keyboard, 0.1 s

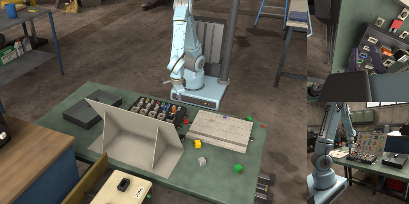R 132 848 1331, 10 100 2, 18 1 -98, 26. Base. Camera 941, 0 56 83, 100 1 0

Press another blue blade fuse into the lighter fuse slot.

> d20 f2 s5 k1 q3 j2
